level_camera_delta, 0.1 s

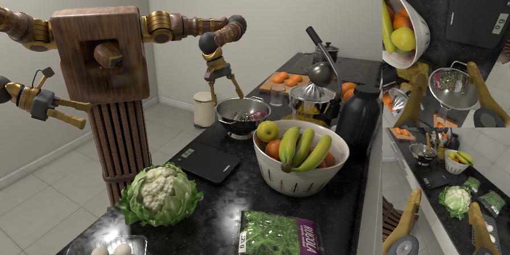R -313 322 647, 87 46 18, 22 -5 -97, 100. L 122 389 884, 32 94 -13, -92 34 18, 86. Camera 621, -2 50 87, 100 3 0

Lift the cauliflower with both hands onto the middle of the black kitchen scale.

R514538477497509512500 L469500442499507503500
